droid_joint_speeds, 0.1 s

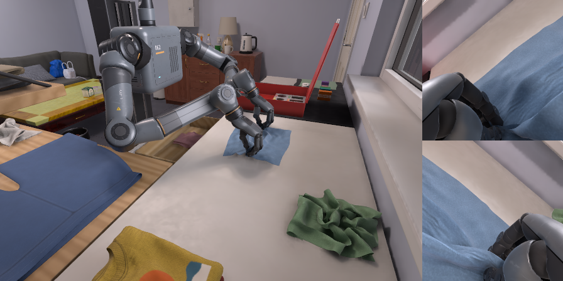R joints 17 39 -38 121 14 -83 54, 533 -147 775, -1 1 -100, 100 -3 -1, 0, tips 16 43 121, 24 56 124, 6 57 123, -13 53 121. L joints 42 51 -65 120 23 -76 78, 536 80 775, -1 -1 -100, -100 3 1, 0, tips 16 -43 121, 24 -56 124, 6 -56 123, -13 -52 121. Torso joints 552. Base. Camera 670 -877 1199, -33 82 -47, 93 37 0

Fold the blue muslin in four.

[-0.01, 0.01, 0.01, 0.02, 0.01, -0.01, -0.01, 1.00, 0.000, 0.000, 0.000, 0.000, 0.000, 0.000, 0.000, 0.000, 0.000, 0.001, -0.009, 0.000, 0.00, 0.00, 0.00, 0.00, 0.00, 0.00, 0.00, 1.00, -0.002, -0.010, -0.005, 0.000, 0.010, 0.000, 0.000, 0.000, 0.000, 0.000, 0.000, 0.000, 0.000, 0.000, 0.000, 0.00]
